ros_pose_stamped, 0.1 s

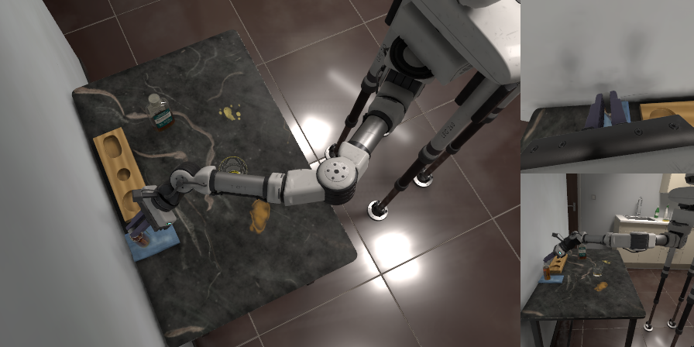R 1034 -74 889, 81 1 -59, 0 -100 -1, 12. Base. Camera 926 329 2102, -20 -27 -94, -84 55 2
pose: {position: {x: 1.0344, y: -0.0744, z: 0.8890}, orientation: {x: -0.891, y: 0.001, z: -0.453, w: 0.006}}
gripper: {position: 0.0120}
base: {forward: 0.0000, left: 0.0000, turn_left: 0.000}

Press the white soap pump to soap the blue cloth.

pose: {position: {x: 1.0348, y: -0.0734, z: 0.8672}, orientation: {x: -0.897, y: 0.000, z: -0.442, w: 0.006}}
gripper: {position: 0.0005}
